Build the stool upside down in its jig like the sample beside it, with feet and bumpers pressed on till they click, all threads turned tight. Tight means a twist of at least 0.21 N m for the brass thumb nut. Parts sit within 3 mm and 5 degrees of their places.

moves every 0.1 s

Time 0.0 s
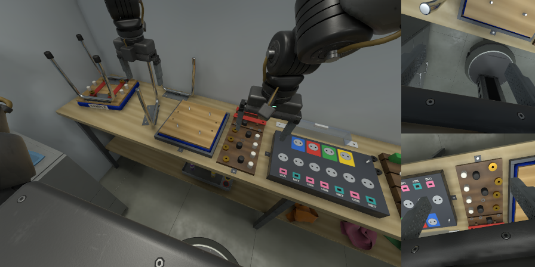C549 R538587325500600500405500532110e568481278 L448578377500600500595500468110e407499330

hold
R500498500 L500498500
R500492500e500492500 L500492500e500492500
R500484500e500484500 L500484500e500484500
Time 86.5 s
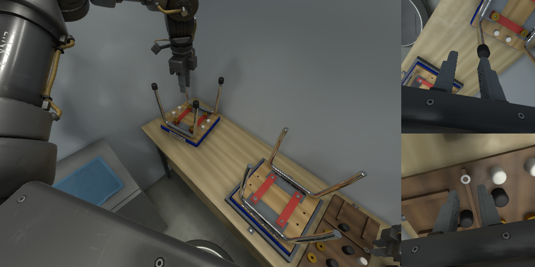C549 R649673266499600500427500431026e654563220 L482590383500600500534500594029e436508342

hold
hold
R500499500
hold
hold
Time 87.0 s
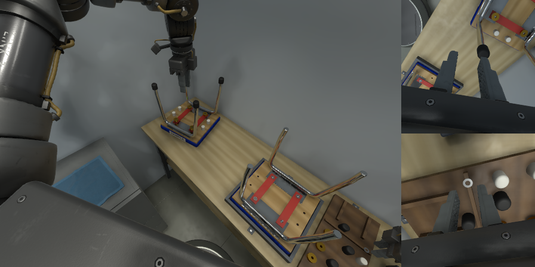C549 R650673265500600500427500431026e654563219 L482590383500600500534500594029e436508342

R500505500
R500511500
R500515501
R499517501500499499500
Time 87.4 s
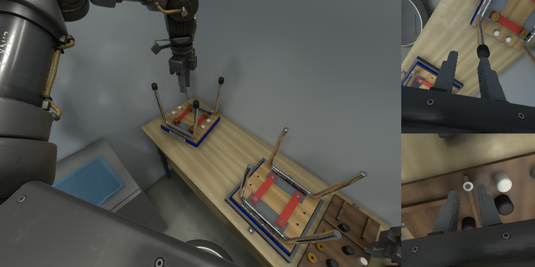C549 R650677266500600500427500431026e654565221 L482590383500600500534500594029e436508342

R500516500
R500514499
R500509500
R499506500
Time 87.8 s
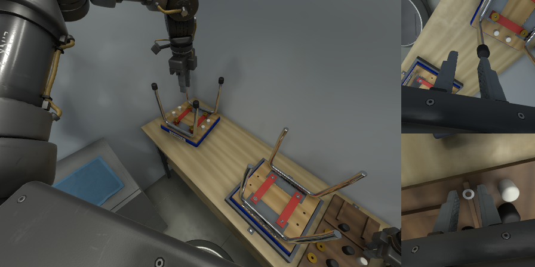C549 R650683266500600500428500431026e653568224 L482590383500600500534500594029e436508342

hold
hold
hold
R500500500500500500486
hold
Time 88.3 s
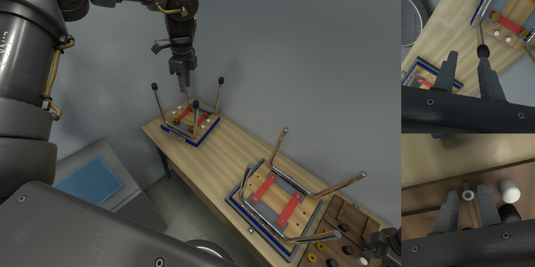C549 R650684266501600500428500431026e653568224 L482590383500600500534500594029e436508342

hold
hold
hold
hold
R500491500
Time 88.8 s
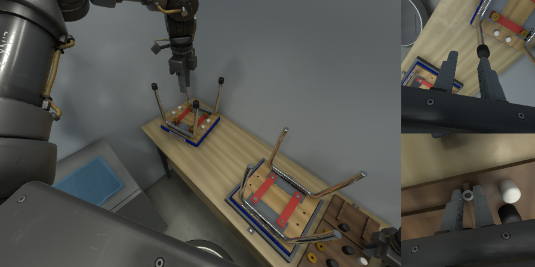C549 R650684266500600500428500431015e653569224 L482590383500600500534500594029e436508342

R498483501
R490479503500498500500
R480479505500495500500e501490501
R467483509500492500500e500493510
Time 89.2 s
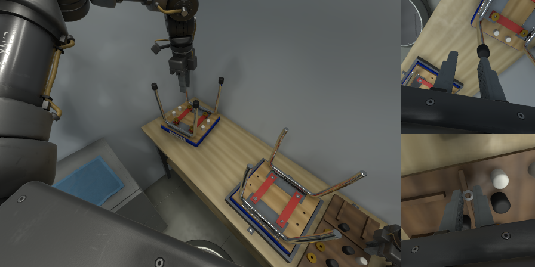C549 R645676267501600500430501429015e654565222 L482590383500600500534500594029e436508342

R457488513500490500500
R451490515499487500500
R451487518500483501500
R455482522500477501500
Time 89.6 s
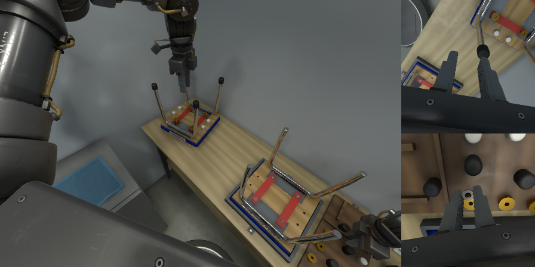C549 R626671273501600500445501417015e653565231 L482590383500600500534500594029e436508341

R460477526500472500500e492493540
R463473529499468500500e491486544
R464473529499465500500
R462480523499464500500
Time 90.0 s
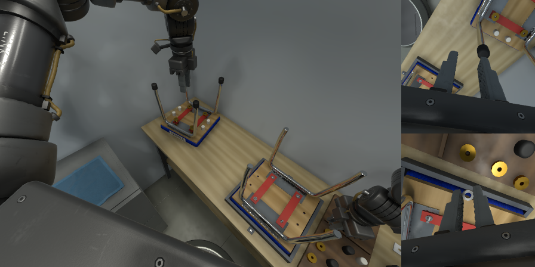C549 R612662283500600500480500402015e649560249 L482590383500600500534500594029e436508342

R457489516500464500500
R453500507500464500500
R449508501500465500500
R449513498500466500500e470514544
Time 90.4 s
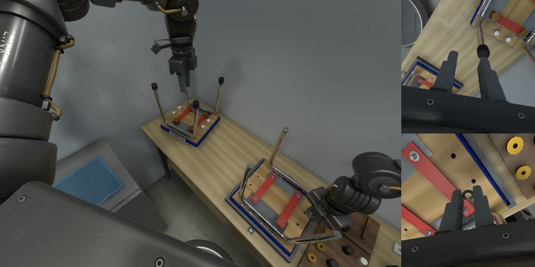C549 R591659288501600500538500408015e640562266 L482590383500600500534500594029e436508342

R454514498500469501500e470514538
R465514499500477501500
R478513499500486500500
R490508499500493500500
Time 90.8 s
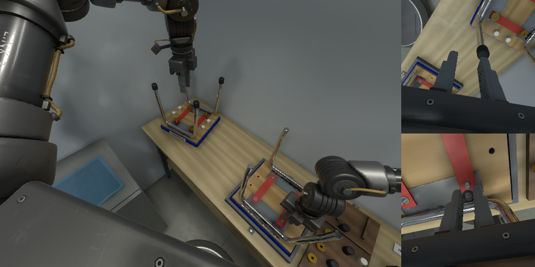C549 R576665287501600500568500426015e630568279 L482590383500600500534500594029e436508341

R497502499
hold
hold
R500500500
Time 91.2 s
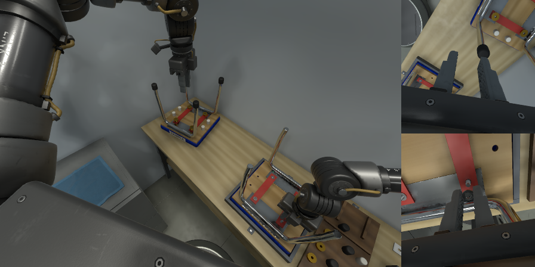C549 R575666287500600500569500428015e629569280 L482590383500600500534500594029e436508342

hold
R500501500
R500505500
R500510500
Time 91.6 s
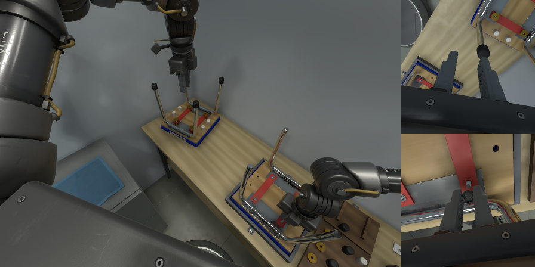C549 R575667287500600500569500428015e629569280 L482590383500600500534500594029e436508342

R501514500
R501515500
R500514500
R500512500
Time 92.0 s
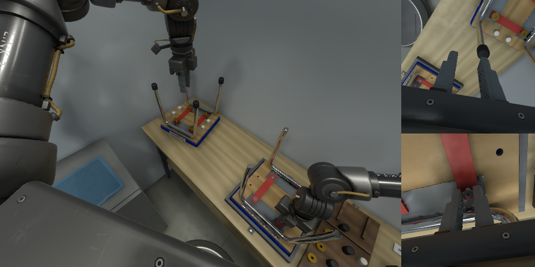C549 R575673288500600500569500428015e628574279 L482590383500600500534500594029e436508341

R500509500
R500507500
hold
hold
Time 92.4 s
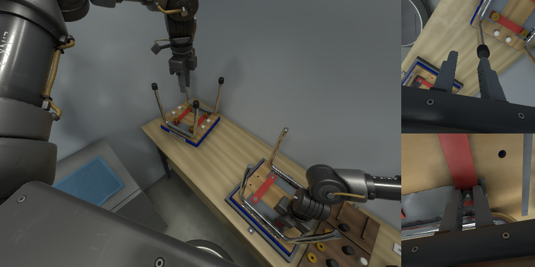C549 R575676288500600500569500428015e628576278 L482590383500600500534500594029e436508341

hold
R500500500500500500511
hold
hold
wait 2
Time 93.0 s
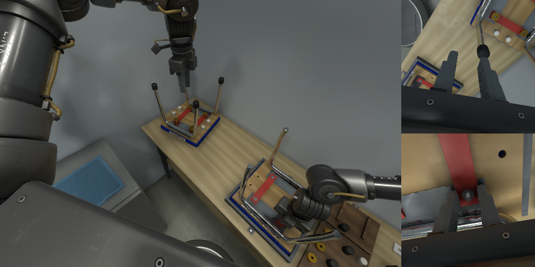C549 R575676288500600500569500428026e628576278 L482590383500600500534500594029e436508341

hold
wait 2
R502493499
R506487499500501500514
R516486499500503500500
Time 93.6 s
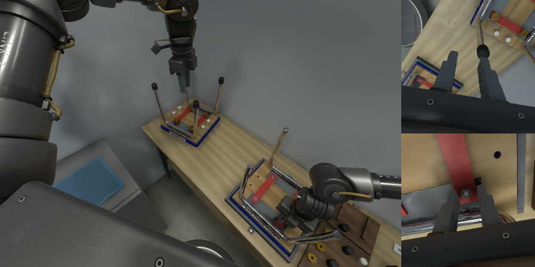C549 R577672287500600500568500427026e629574277 L482590383500600500534500594029e436508341

R528489498500504500500
R541495496500506500500
R548500493500507500500e529488461
R547500486500506500500
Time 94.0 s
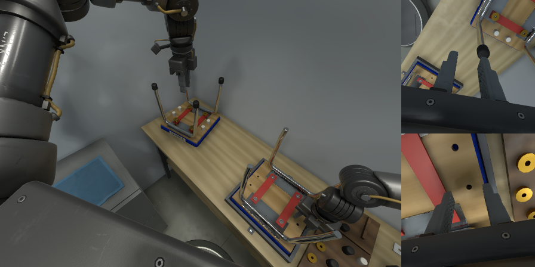C549 R594670285500600500562500421040e640569265 L482590383500600500534500594029e436508342

R539497477500505500500
R522496467
R506497460500501500500
R492503457
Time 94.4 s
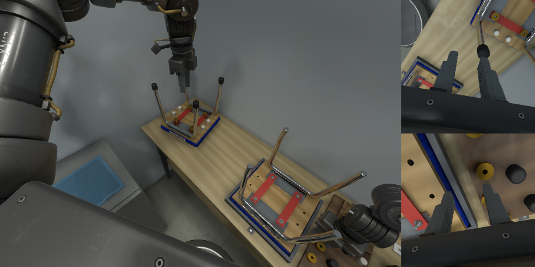C549 R602669271500600500559500419040e648567248 L482590383500600500534500594029e436508342

R484509460
R485512471e499513496
R490512482
R495508492
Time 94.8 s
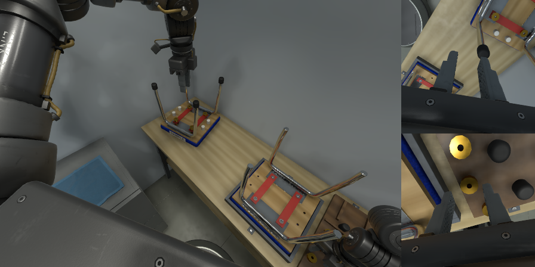C549 R597673261500600500559500419040e648572245 L482590383500600500534500594029e436508341

hold
hold
hold
R500505500
R500512500
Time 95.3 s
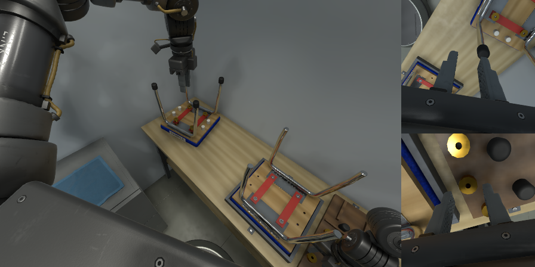C549 R597675260500600500559500419040e648573244 L482590383500600500534500594029e436508341

R499517500
R499519500
R500516500
R500512499
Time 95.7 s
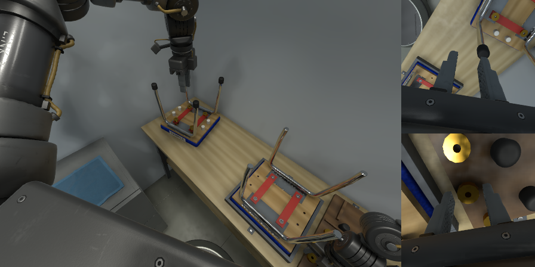C549 R596683260500600500559500419040e647578244 L482590383500600500534500594029e436508341

R500507500
hold
hold
R500499500500500500484
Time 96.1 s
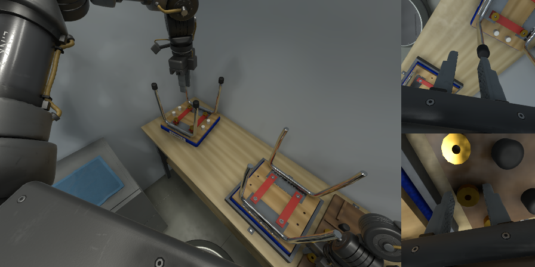C549 R596684260500600500559500419040e647579244 L482590383500600500534500594029e436508341

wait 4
R500500500500500500494
hold
hold
R500492500
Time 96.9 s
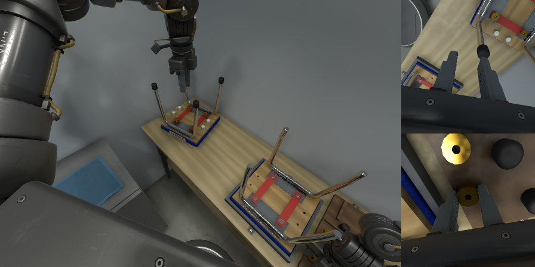C549 R596684260500600500559500419028e647579244 L482590383500600500534500594029e436508341

R501484501
R506477503500501500500
R510474507500503500500
R511474517500508500500e504476504
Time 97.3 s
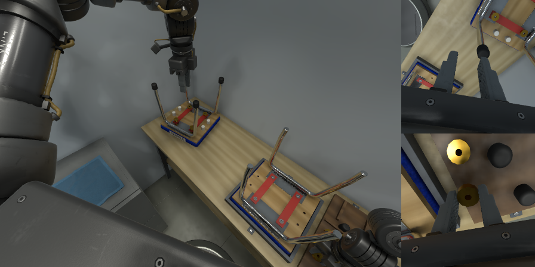C549 R599675261500600500558500418028e649573242 L482590383500600500534500594029e436508341

R507478527500515500500
R497480538500524500500
R486482543499531500500
R481483547499534500500
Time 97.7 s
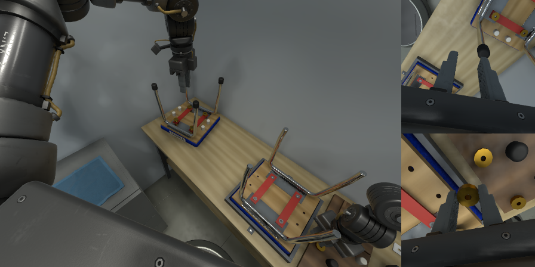C549 R598667276499600500529500404028e646567253 L482590383500600500534500594029e435508342

R480484547500535500500
R481487549500535499500e478492542
R483490550500535499500e476493540
R485492552500535500500e475495536
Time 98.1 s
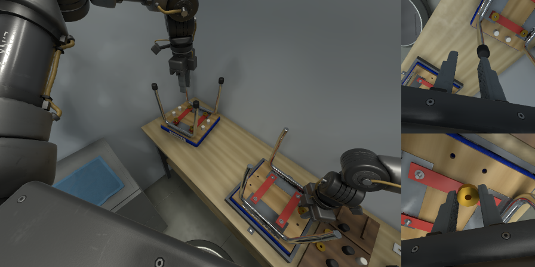C549 R590662296500600499479499402028e637564271 L482590383500600500534500594029e436508342

R485493554501535500500e475495533
R486493553501534500500
R486494551501534500500
R486495549500533500500
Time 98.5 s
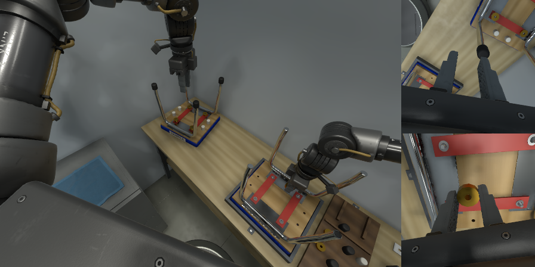C549 R584659318500600500435500424028e626563283 L482590383500600500534500594029e436508341

R487498544500530500500
R491501534501522500500
R494504522501514500500
R498503510501507500500
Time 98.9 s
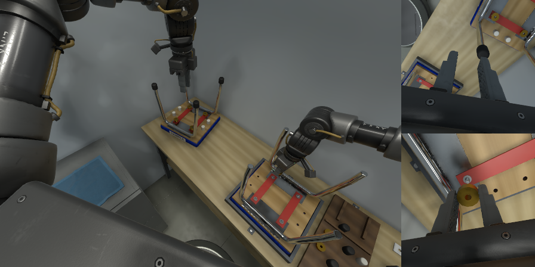C549 R580659332500600500413500450028e617565291 L482590383500600500534500594029e436508341

hold
hold
hold
hold
